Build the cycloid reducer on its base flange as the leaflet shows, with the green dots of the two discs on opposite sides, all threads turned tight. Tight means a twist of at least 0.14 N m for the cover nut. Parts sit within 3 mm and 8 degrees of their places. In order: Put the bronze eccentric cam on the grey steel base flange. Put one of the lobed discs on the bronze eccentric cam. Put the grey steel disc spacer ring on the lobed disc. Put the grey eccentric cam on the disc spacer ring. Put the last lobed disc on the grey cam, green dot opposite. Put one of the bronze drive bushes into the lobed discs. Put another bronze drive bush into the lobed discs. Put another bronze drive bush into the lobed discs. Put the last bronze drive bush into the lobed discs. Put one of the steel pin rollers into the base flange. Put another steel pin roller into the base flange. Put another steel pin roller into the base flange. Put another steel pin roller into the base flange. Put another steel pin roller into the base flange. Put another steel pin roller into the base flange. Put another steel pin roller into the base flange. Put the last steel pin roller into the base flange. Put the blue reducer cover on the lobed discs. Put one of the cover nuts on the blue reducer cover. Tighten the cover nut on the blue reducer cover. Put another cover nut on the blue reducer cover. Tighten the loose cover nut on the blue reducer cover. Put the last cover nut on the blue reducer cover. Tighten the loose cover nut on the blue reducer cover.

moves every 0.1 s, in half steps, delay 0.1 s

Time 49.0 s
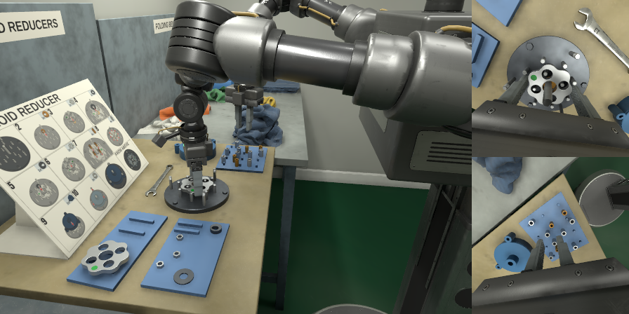C525 R507590491500600500586500449025e537490535 L475608431500600500477500597084e488514377

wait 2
L502500500
L502502500
L502506500
L500508500500498500500
L500510500
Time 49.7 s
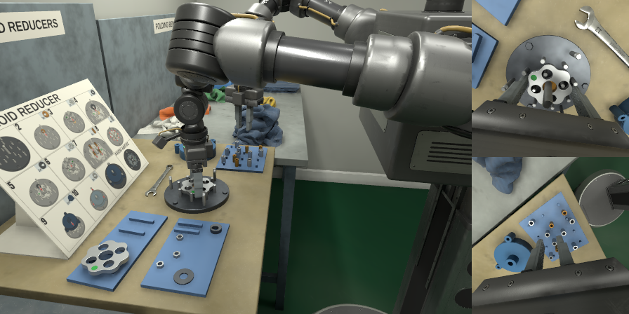C525 R507590491500600500586500449025e537490535 L475609431500600500477500597084e488514377

L502510500
L502508500
hold
hold
hold
L500498500500500500500
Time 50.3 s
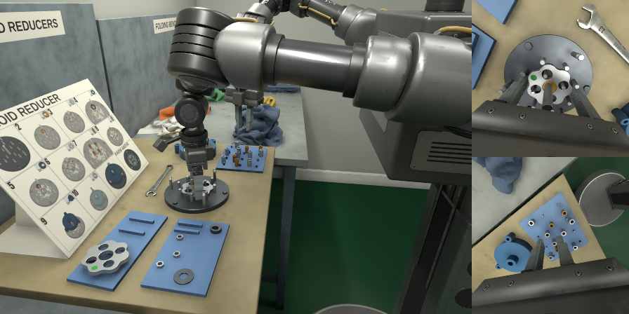C525 R507590491500600500586500449025e537490535 L475610431500600500476500597084e488516377

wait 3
L500500500500500500510
L500500500500500500509
hold
hold
L500498500
L500488500
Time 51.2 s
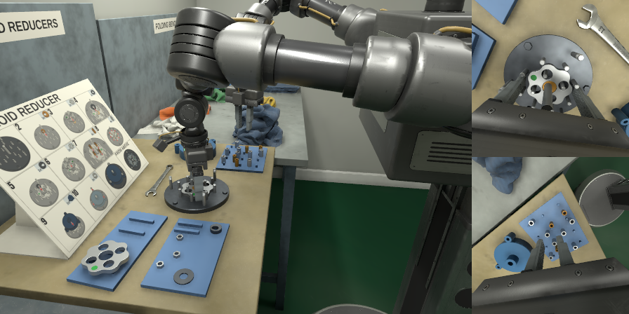C525 R507590491500600500586500449025e537490535 L475610431500600500476500597093e489516377

L502474500
L502456500
L497446495500500500460
L470454475500502500460
L446472448500502500460
